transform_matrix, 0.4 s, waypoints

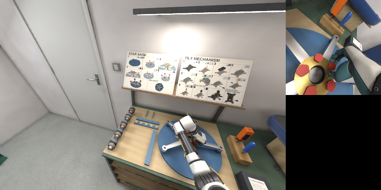R 383 -487 114, 0 0 -100, -48 -87 0, 24, tips 15 28 124, 24 67 125, 6 67 125, -10 43 56, -22 42 51. Base. Head -13 35. Camera 80 -24 817, 79 -18 -58, -22 -98 0
matrix: 0.875 -0.485 0.000 0.383 -0.485 -0.875 0.001 -0.487 0.000 0.000 -1.000 0.114; gripper: 0.024; thumb: 0.015 0.028 0.124; index: 0.024 0.067 0.125; middle: 0.006 0.067 0.125; ring: -0.010 0.043 0.056; little: -0.022 0.042 0.051
base: 0.000 0.000 0.000
head: -0.222 0.614

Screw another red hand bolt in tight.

matrix: 0.948 0.320 0.005 0.380 0.320 -0.948 -0.001 -0.487 0.005 0.002 -1.000 0.115; gripper: 0.027; thumb: 0.015 0.026 0.124; middle: 0.006 0.068 0.125; ring: -0.010 0.041 0.060; little: -0.022 0.041 0.054
